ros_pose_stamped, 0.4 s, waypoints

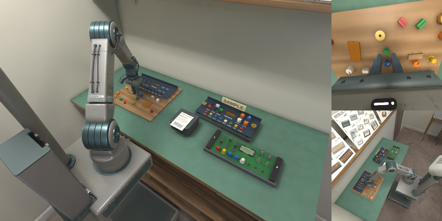R 501 282 60, 0 0 -100, 1 100 0, 23. Base. Camera -137 -483 820, 56 46 -69, 59 -81 -6
pose: {position: {x: 0.5012, y: 0.2823, z: 0.0601}, orientation: {x: -0.004, y: -1.000, z: 0.001, w: 0.002}}
gripper: {position: 0.0227}
base: {forward: 0.0000, left: 0.0000, turn_left: 0.000}

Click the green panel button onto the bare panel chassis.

pose: {position: {x: 0.5008, y: 0.2821, z: 0.0260}, orientation: {x: -0.004, y: -1.000, z: 0.001, w: 0.002}}
base: {forward: 0.0001, left: 0.0000, turn_left: 0.000}
